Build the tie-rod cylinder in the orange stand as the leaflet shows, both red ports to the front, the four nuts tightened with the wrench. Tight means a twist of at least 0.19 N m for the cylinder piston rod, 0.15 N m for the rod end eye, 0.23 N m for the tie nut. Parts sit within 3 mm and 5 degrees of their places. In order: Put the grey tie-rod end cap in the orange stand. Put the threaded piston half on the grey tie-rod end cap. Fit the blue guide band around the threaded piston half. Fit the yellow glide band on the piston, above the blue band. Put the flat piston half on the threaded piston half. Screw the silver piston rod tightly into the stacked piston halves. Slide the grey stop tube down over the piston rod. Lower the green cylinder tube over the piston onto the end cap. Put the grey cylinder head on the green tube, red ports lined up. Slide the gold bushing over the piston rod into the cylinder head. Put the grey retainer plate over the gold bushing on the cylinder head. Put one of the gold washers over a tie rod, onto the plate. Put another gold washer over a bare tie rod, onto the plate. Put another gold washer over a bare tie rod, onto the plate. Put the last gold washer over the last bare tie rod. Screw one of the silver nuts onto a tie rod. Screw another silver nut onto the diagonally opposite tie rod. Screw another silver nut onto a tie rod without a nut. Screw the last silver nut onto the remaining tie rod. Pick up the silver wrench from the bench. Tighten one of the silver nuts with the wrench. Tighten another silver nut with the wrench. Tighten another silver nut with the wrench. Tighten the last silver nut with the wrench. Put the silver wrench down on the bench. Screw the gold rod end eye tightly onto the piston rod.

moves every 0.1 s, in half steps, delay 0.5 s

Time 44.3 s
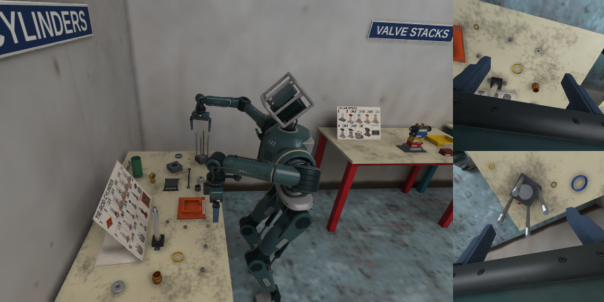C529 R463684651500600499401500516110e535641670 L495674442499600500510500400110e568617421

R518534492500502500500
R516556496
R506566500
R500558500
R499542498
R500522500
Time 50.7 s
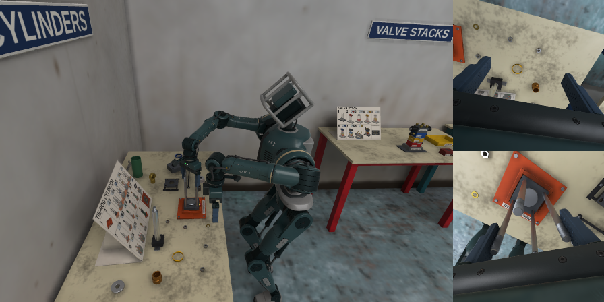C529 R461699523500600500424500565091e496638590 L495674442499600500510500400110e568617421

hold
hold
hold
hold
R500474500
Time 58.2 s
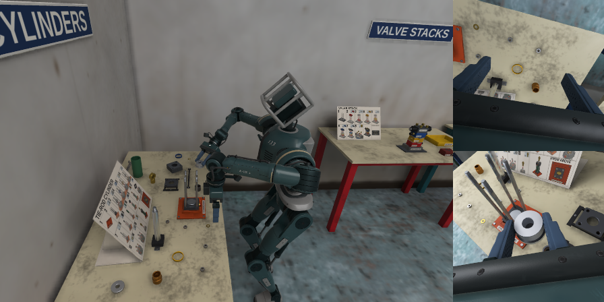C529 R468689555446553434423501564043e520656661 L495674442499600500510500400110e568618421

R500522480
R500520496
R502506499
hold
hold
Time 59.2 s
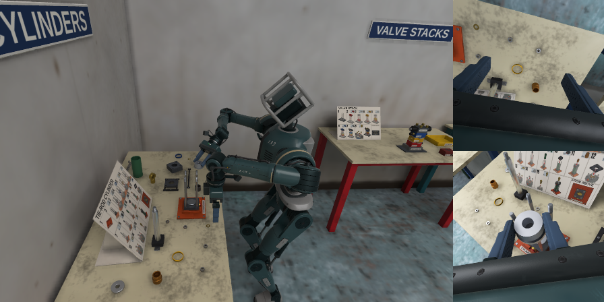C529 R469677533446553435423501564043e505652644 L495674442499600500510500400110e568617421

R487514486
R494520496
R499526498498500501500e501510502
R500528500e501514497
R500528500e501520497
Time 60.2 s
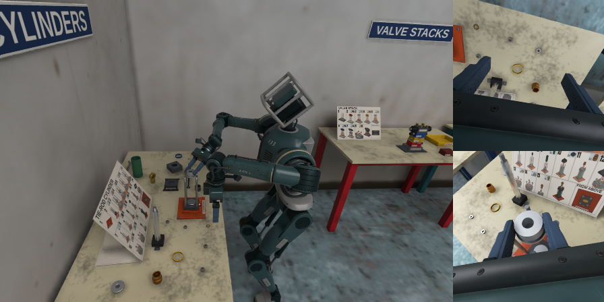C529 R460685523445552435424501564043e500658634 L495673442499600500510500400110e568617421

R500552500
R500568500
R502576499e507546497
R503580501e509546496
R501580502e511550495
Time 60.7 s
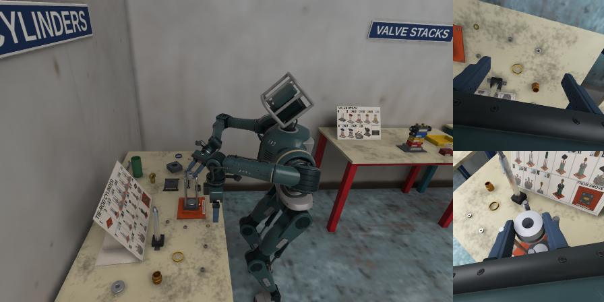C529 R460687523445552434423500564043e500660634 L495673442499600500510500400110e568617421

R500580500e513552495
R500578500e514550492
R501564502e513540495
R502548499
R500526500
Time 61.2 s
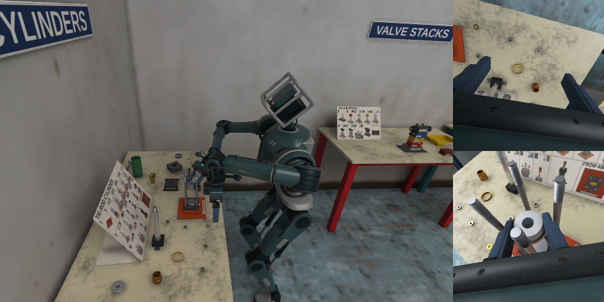C529 R460705523445552435423500564043e502670633 L495674442499600500510500400110e568617421

R500506500
hold
hold
R500504500
R500508500500502500500e507514497
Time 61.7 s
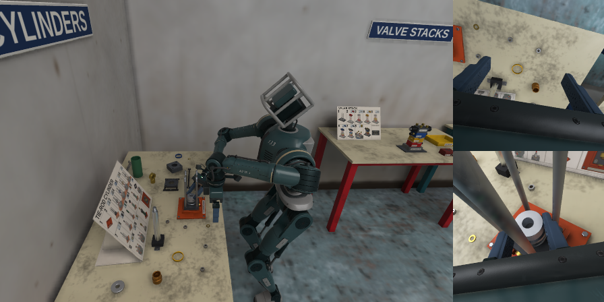C529 R460725523445552434423500564043e506683631 L495674442499600500510500400110e568618421

R500510500e510522498
R500510500e511520500
Re506512500
hold
hold
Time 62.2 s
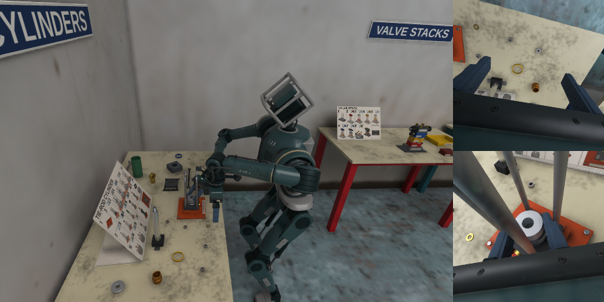C529 R460726523445552435424500565043e506683631 L495674442499600500510500400110e568618421

R500504500502500499510
R500504500502500499503
R500500500
hold
hold
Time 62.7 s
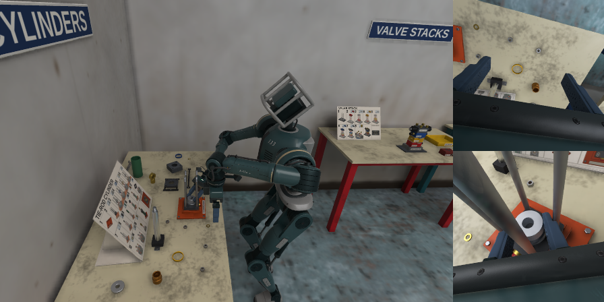C529 R460727523445552435424500565043e508687631 L495674442499600500510500400110e568617421

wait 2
R508492508
R516484517
R522478527
R529472533
R542460548
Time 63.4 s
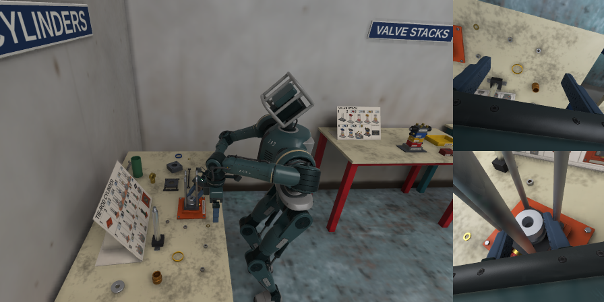C529 R460728523445553435424500565046e508687631 L495674442499600500510500400110e568617421

R549452564500502500500
R533458579500508500500e539470572
R509472588500514500500e544472568
R482490597500520500500e549474564
R463504602500522500500e550476557
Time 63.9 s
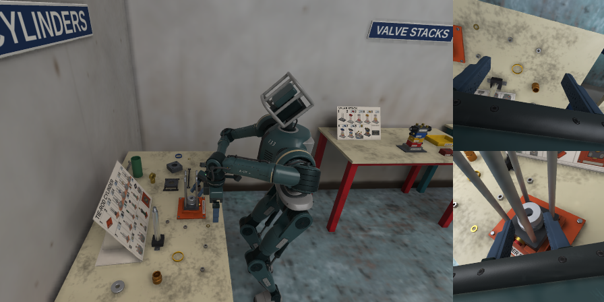C529 R467721532445553435424500565046e511684641 L495674442499600500510500400110e568617421

R455510604500524500500e551484550
R450512603500524500500
R450512603500524500500
R450512603500526500500
R450512603500526500500
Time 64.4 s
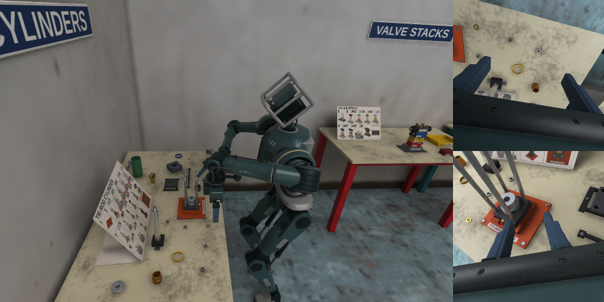C529 R469714554437552443433500574046e521678656 L495674442499600500510500400110e568617421

R450512603502524499500
R450512603502524499500
R453512604500526500500
R453512604500526500500
R450510603500524500500
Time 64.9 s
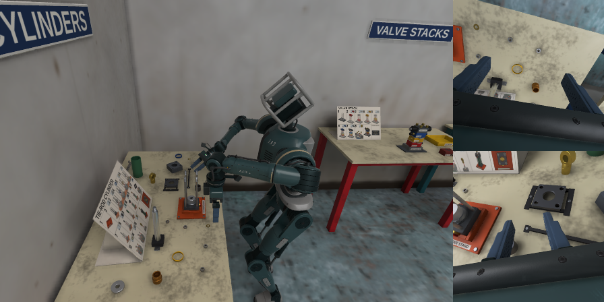C529 R454718586425552460454501589046e535673669 L495674442499600500510500400110e568617421

R450510603500524500500e502488504
R453512604502524499500
R453510604502526499500
R455512604500526500500
R455514604500524500500
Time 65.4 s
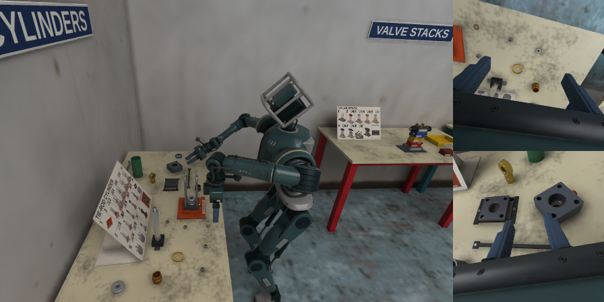C529 R440721614418553479475501597046e541670672 L495674442499600500510500400110e568617421

R455514604502524499500
R453518600503524501500
R458528591501524502500e470514480
R474542561500516500500e474518480
R488544529500508500500
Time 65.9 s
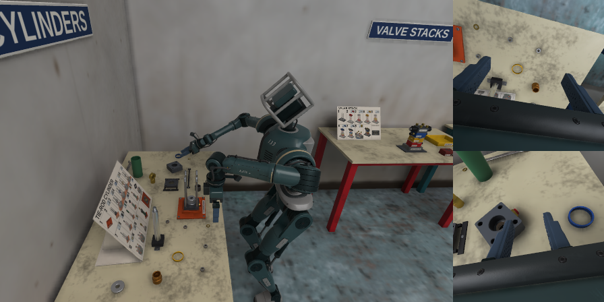C529 R427724643415553499499501600046e539670671 L495674442499600500510500400110e568617421

R499530507500504500500
hold
hold
hold
R500504500500500500523
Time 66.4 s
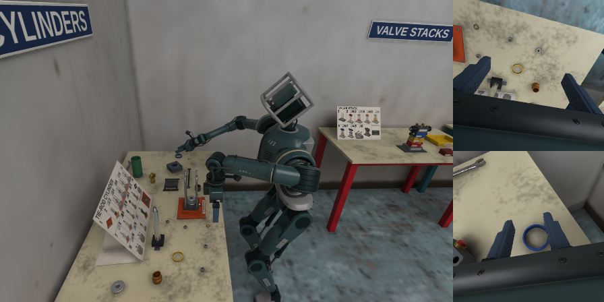C529 R418733663416553513515501599046e533675667 L495674442499600500510500400110e568618421

R502508499
R504510498
R504510500
R503512501
R502514499
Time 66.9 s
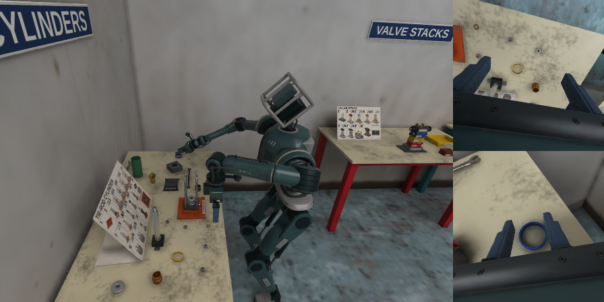C529 R418734663416553514516501599046e533676666 L495674442499600500510500400110e568617421

R502520499
R500522500
R502516499
hold
hold
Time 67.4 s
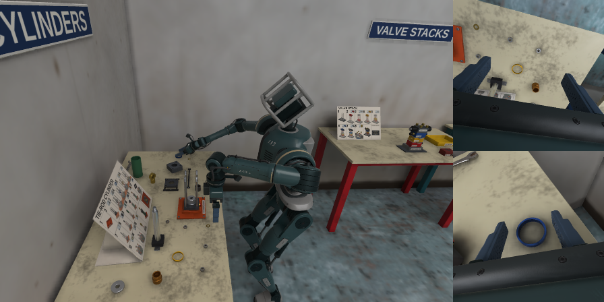C529 R419737663416553514516501599069e533678666 L495674442499600500510500400110e568617421

hold
R500500500501500497497
hold
R498500501500500500497
R498500501500500500497
R500500500500500500497
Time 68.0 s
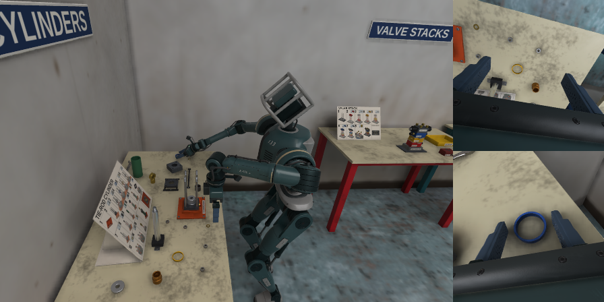C529 R419740663416553514516501599069e533680665 L495674442499600500510500400110e568617421

R500500500500500500497
R500500500500500500497
R500500500500500500497
R500500500500500500497
R500500500500500500497
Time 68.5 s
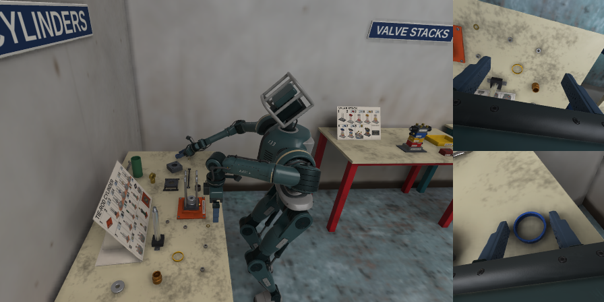C529 R419740663417554514516500599061e533680665 L495674442499600500510500400110e568617421

R500500500500500500497
R500500500500500500497
R500500500500500500497
R500500500500500500497
hold
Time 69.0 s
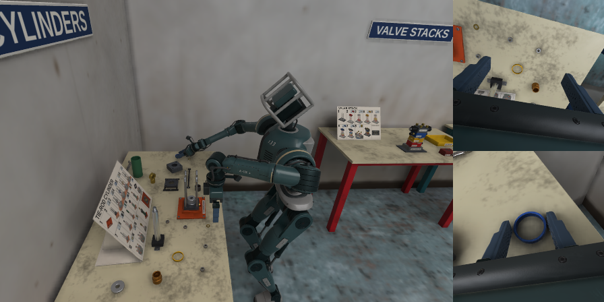C529 R419741663417554514516500599055e533680665 L495674442499600500510500400110e568617421

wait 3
R503474492500498500500
R508448477500492500500
R517440447500486500500
R528444421500482500500
R531446409500478500500
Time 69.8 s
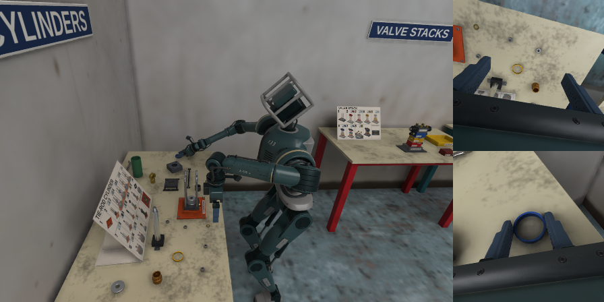C529 R419741663417554514516500599049e533680665 L495674442499600500510500400110e568617421

R534450405500478500500
R535452403500478500500
R532454402498478501500e506476508
R532454402498478501500e500480504
R535454403500478500500
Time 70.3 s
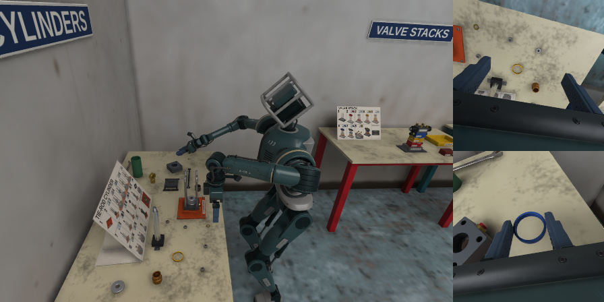C529 R425726647416553502503500600049e538672670 L495674442499600500510500400110e568617421

R535454403500478500500
R533454404500478500500
R535456403500478500500
R535454403500478500500
R534454401500476500500e470494485
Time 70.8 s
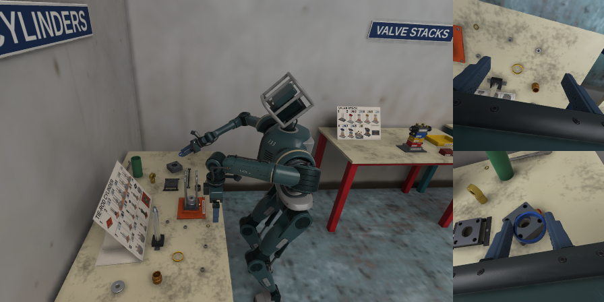C529 R435713620417553485482500598049e539667672 L495674442499600500510500400110e568617421

R535454403500476500500
R535454403499478498500
R536454405499478498500
R536454405500478500500
R536454405500478500500e450492464
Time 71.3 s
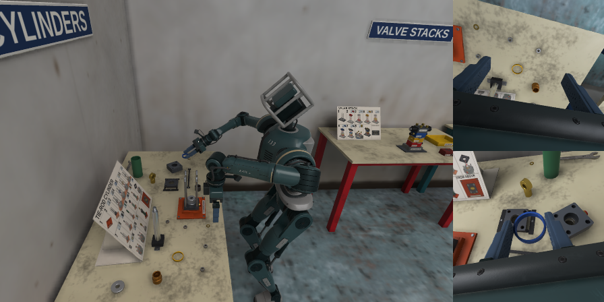C529 R445700593422553468462499592049e534666670 L495674442499600500510500400110e568617421

R537454402498478501500e447490457
R538454404498478501500e448492453
R538456404500478500500e445488447
R536458405500478500500e446482443
R536470409500480500500e452488442
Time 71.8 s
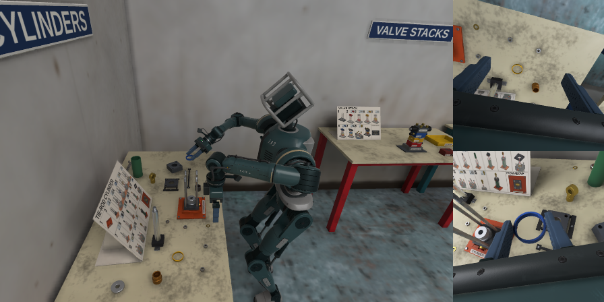C529 R454689569429554454445499583049e525667664 L495674442499600500510500400110e568617421

R531486420500482500500
R520510448500488500500
R510528478
R504522494
hold
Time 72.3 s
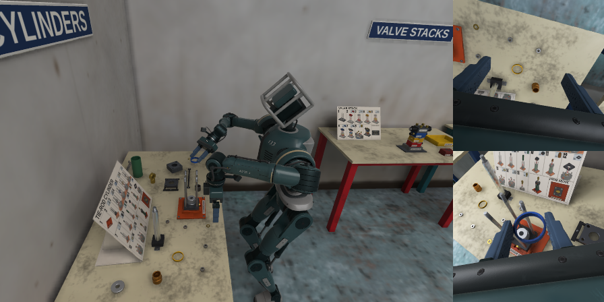C529 R465677540441554439428499569049e508663647 L495674442499600500510500400110e568618421

R500502500
hold
R497500499
R483502481
R468504461498498501500
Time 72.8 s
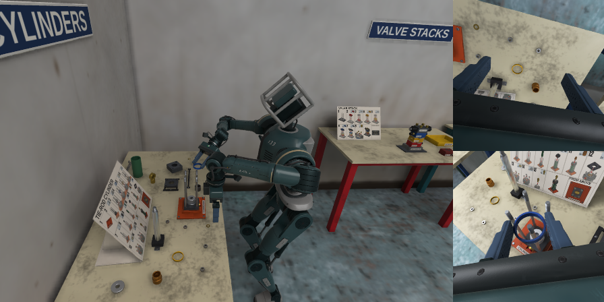C529 R468680533445554436424499565049e505665642 L495674443499600500510500400110e568617421

R464506455
R468506461
R481506475
R492510490
R497518499
R500524500
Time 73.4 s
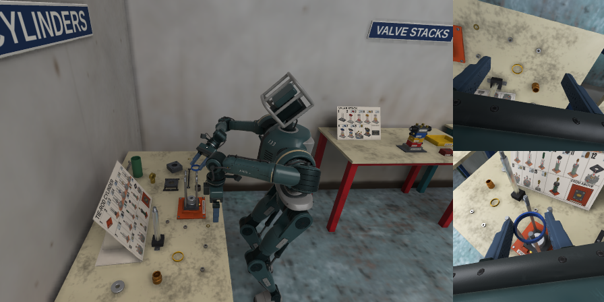C529 R465681529445553436424499565049e503666638 L495674442499600500510500400110e568617421

R500530500
R500536500e505516502
R497524499e503506501
hold
hold
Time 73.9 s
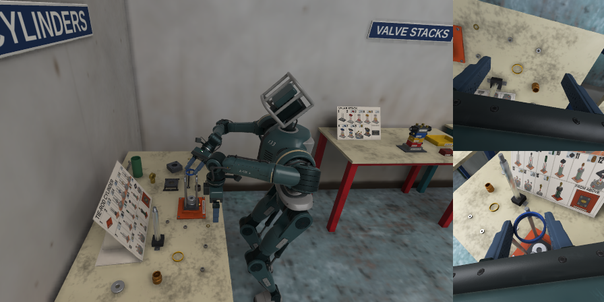C529 R460684523445553436424499564049e501668632 L495674442499600500510500400110e568617421

hold
R500526500
R500556500
R501578502
R501584502
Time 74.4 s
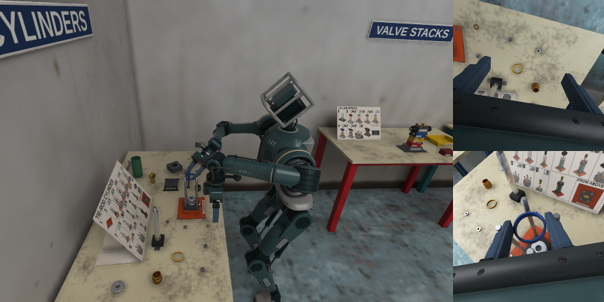C529 R460690523445553436424499565049e502671632 L495674442499600500510500400110e568617421

R500588500e517544499
R500586500e516540497
R500572500e516536496
R500554500e514528496
R501530502
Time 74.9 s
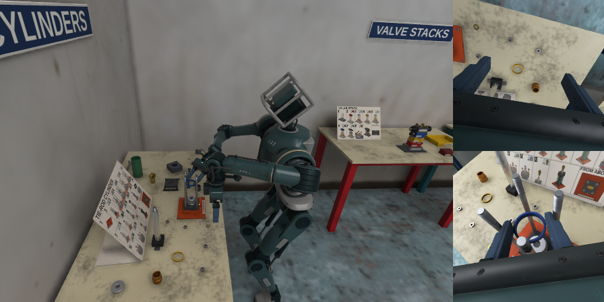C529 R460705523445553436424499564049e505680632 L495674442499600500510500400110e568617421

hold
R500500500
hold
hold
R499502498
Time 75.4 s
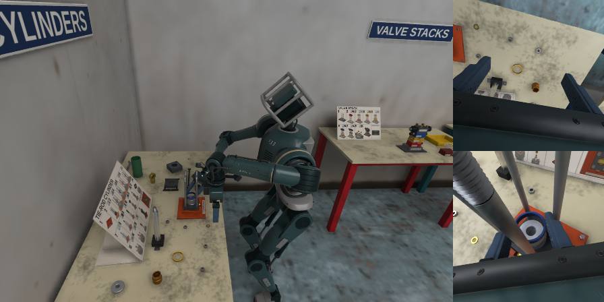C529 R460722523445553436424499565049e509688631 L495673442499600500510500400110e568617421

R498506496
R498510496
R499512498
R500514500
R500518500
R500526500
R500528500
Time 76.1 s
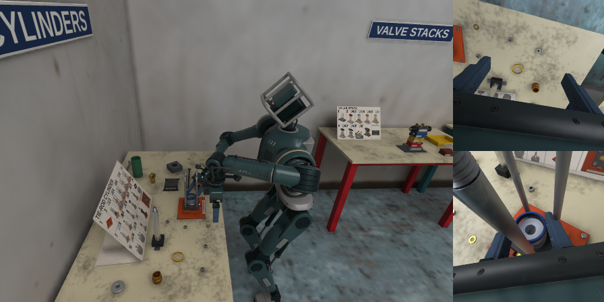C529 R459723523445553436424499565049e509689631 L495674442499600500510500400110e568617421

R501528502
hold
R501520502
hold
R501518502
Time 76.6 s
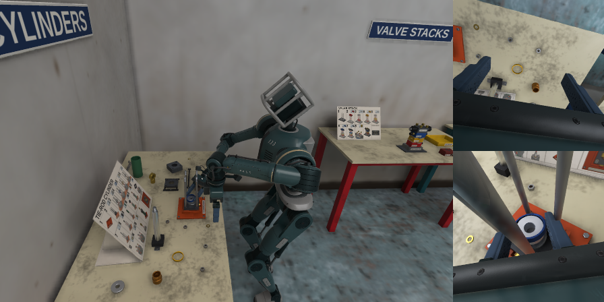C529 R459725522444552435423499564049e510691630 L496673443499600500510500400110e568617421

R501508502
R501498502
R501486502
R500476500
hold
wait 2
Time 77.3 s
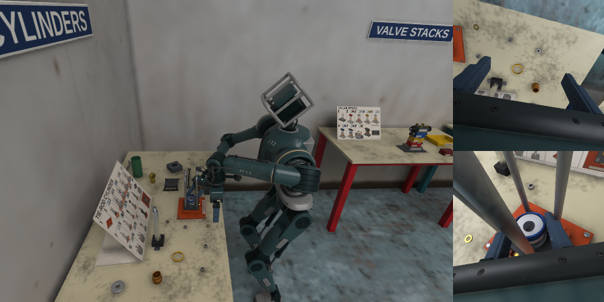C529 R459726522445552435424499564049e510692630 L496674442499600500510500400110e568617421

hold
R498502496
R497506493
R497508493e497500493
R498508496e498500496
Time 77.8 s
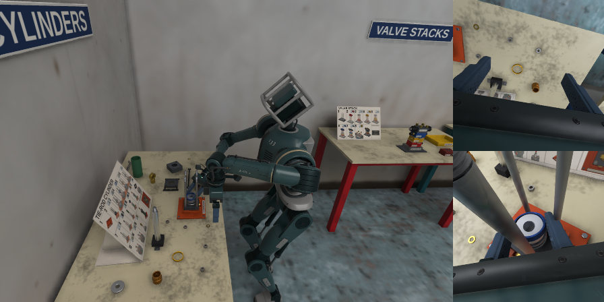C529 R459723523445553436424499565049e509690630 L495673442499600500510500400110e568617421

R500508500e499502498
R500512500
R500510500
R500510500
R499512503
R499516503
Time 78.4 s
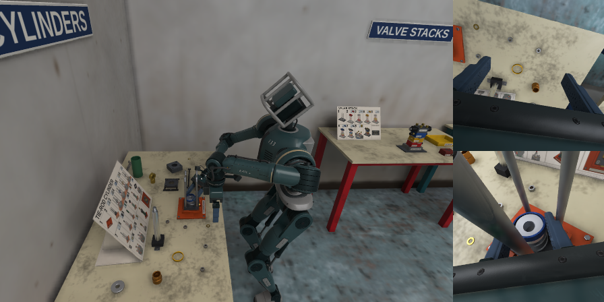C529 R459725521445553436424499565049e509690629 L495674442499600500510500400110e568617421

hold
hold
R500506500
R500494500
R500484500
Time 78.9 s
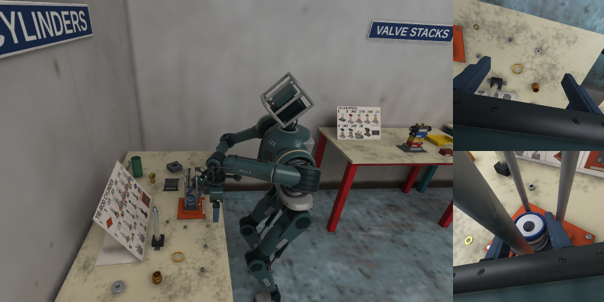C529 R459726521445552435423499564049e509691629 L496673443499600500510500400110e568617421

R500476500
hold
R500498500
hold
hold
